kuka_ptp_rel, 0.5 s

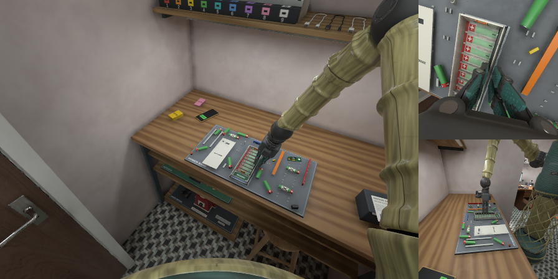R joints 121 20 4 103 -3 -13 22, 741 -298 54, 14 19 -97, -55 -80 -24, 12. Torso joints 793. Base. Camera 133 -6 796, 72 -5 -69, -7 -100 0

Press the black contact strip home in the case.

PTP_REL {A1 -1.74, A2 0.14, A3 0.43, A4 -0.93, A5 -0.01, A6 0.60, A7 -0.27}
SET_base({forward -0.1, left 0.0, turn_left -0.04})
